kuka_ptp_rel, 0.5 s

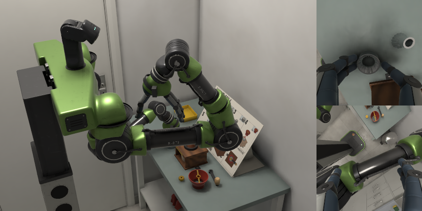R joints 14 81 134 -14 109 9, 245 -232 1385, 6 1 -100, 84 -54 4, 126, tips 0 -75 146, 12 74 147, -12 74 147. L joints 15 1 108 21 -75 148, 512 300 808, -1 1 -100, 95 -31 -1, 55, tips 0 37 145, 12 -36 147, -12 -36 146. Torso joints 589. Base. Camera -143 -1225 2103, 30 79 -54, 92 -38 -4

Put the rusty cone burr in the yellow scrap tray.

R: PTP_REL {A1 -0.03, A2 -0.03, A3 -0.02, A4 -0.02, A5 0.05, A6 0.01}
L: PTP_REL {A1 -4.66, A2 5.71, A3 8.13, A4 -1.10, A5 -13.62, A6 4.98}
L: GRIP(47.7)
L: SET_thumb({thumb_x 0.0, thumb_y -4.2, thumb_z 0.2})
L: SET_index({index_x 0.0, index_y 3.5, index_z 0.0})
L: SET_middle({middle_x 0.0, middle_y 2.7, middle_z 0.0})
